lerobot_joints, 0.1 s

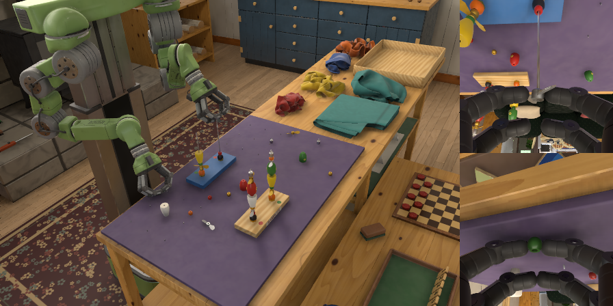R joints -22 -67 44 119 -3 -77 -27, 343 -193 824, 61 -16 -78, 25 97 0, 11, tips 19 -15 130, 18 12 130, -18 7 130, -18 -7 130. L joints -34 -55 84 103 22 -120 -27, 424 60 1016, 63 -4 -78, 7 100 0, 14, tips 19 15 131, 18 -15 131, -18 -13 130, -18 13 130. Torso joints 665. Base. Camera 1180 -847 1679, -52 64 -57, 81 59 -7
{"right_j1.pos": -22.3, "right_j2.pos": -67.3, "right_j3.pos": 44.2, "right_j4.pos": 119.3, "right_j5.pos": -2.8, "right_j6.pos": -77.4, "right_j7.pos": -27.2, "right_grip.pos": 9, "right_thumb_x.pos": 18.7, "right_thumb_y.pos": -14.6, "right_thumb_z.pos": 130.2, "right_index_x.pos": 18.4, "right_index_y.pos": 12.4, "right_index_z.pos": 130.4, "right_middle_x.pos": -18.4, "right_middle_y.pos": 7.3, "right_middle_z.pos": 130.3, "right_ring_x.pos": -18.4, "right_ring_y.pos": -7.3, "right_ring_z.pos": 130.3, "left_j1.pos": -34.4, "left_j2.pos": -54.9, "left_j3.pos": 84.0, "left_j4.pos": 103.4, "left_j5.pos": 22.1, "left_j6.pos": -120.1, "left_j7.pos": -27.0, "left_grip.pos": 11, "left_thumb_x.pos": 18.7, "left_thumb_y.pos": 15.0, "left_thumb_z.pos": 130.9, "left_index_x.pos": 18.4, "left_index_y.pos": -15.0, "left_index_z.pos": 131.0, "left_middle_x.pos": -18.4, "left_middle_y.pos": -13.1, "left_middle_z.pos": 130.1, "left_ring_x.pos": -18.4, "left_ring_y.pos": 12.9, "left_ring_z.pos": 130.3, "t1.pos": 664.6, "forward.pos": 0.0, "left.pos": 0.0, "turn_left.pos": 0.0}

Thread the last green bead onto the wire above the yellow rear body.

{"right_j1.pos": -22.3, "right_j2.pos": -67.3, "right_j3.pos": 44.0, "right_j4.pos": 119.2, "right_j5.pos": -2.9, "right_j6.pos": -77.1, "right_j7.pos": -27.3, "right_grip.pos": 5, "right_thumb_x.pos": 18.7, "right_thumb_y.pos": -13.6, "right_thumb_z.pos": 130.3, "right_index_x.pos": 18.4, "right_index_y.pos": 10.1, "right_index_z.pos": 129.7, "right_middle_x.pos": -18.4, "right_middle_y.pos": 5.4, "right_middle_z.pos": 129.5, "right_ring_x.pos": -18.4, "right_ring_y.pos": -5.5, "right_ring_z.pos": 129.4, "left_j1.pos": -34.2, "left_j2.pos": -53.6, "left_j3.pos": 84.7, "left_j4.pos": 103.5, "left_j5.pos": 23.7, "left_j6.pos": -122.9, "left_j7.pos": -26.1, "left_grip.pos": 11, "left_thumb_x.pos": 18.7, "left_thumb_y.pos": 14.2, "left_thumb_z.pos": 130.9, "left_index_x.pos": 18.4, "left_index_y.pos": -14.6, "left_index_z.pos": 130.9, "left_middle_x.pos": -18.4, "left_middle_y.pos": -14.5, "left_middle_z.pos": 130.1, "left_ring_x.pos": -18.4, "left_ring_y.pos": 14.4, "left_ring_z.pos": 130.3, "t1.pos": 664.5, "forward.pos": 0.1, "left.pos": -0.1, "turn_left.pos": 0.0}
